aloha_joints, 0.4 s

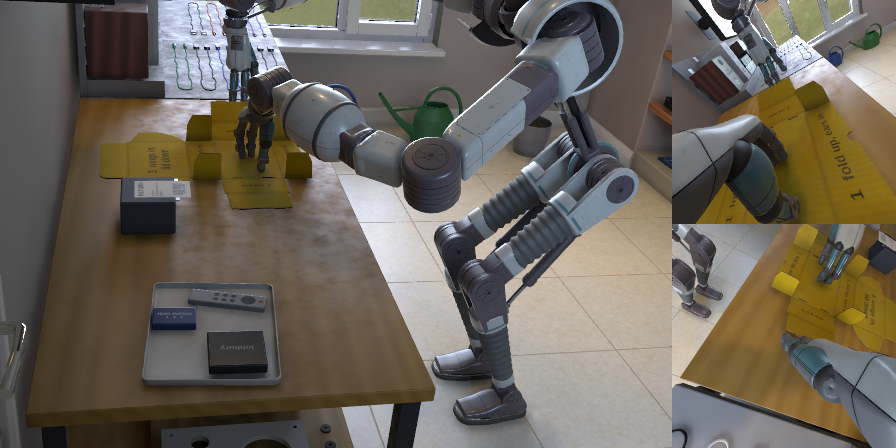R joints 118 62 -92 92 90 -81 -48, 710 -443 835, -11 -54 -83, 17 82 -55, 35, tips 72 128 91, 38 176 120, 6 191 124. L joints 93 33 -67 97 77 -62 -20, 728 -29 783, 0 0 -100, -26 97 0, 61, tips 21 -18 153, 30 -98 155, 6 -99 155. Torso joints 354. Base. Camera 1028 1817 1633, -24 -85 -48, -97 22 9
[1.616, 0.572, -1.176, 1.696, 1.352, -1.088, -0.342, 0.51, 0.021, -0.018, 0.153, 0.030, -0.098, 0.155, 0.006, -0.099, 0.155, 2.054, 1.079, -1.606, 1.614, 1.571, -1.422, -0.835, 0.30, 0.072, 0.128, 0.091, 0.038, 0.176, 0.120, 0.006, 0.191, 0.124, 0.354, 0.000, 0.000, 0.000]

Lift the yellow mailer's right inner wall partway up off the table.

[1.599, 0.572, -1.182, 1.683, 1.345, -1.071, -0.359, 0.50, 0.021, -0.018, 0.154, 0.030, -0.097, 0.154, 0.006, -0.099, 0.155, 2.122, 1.057, -1.584, 1.635, 1.603, -1.506, -0.791, 0.30, 0.073, 0.127, 0.092, 0.037, 0.177, 0.119, 0.006, 0.190, 0.126, 0.353, 0.000, 0.000, 0.000]
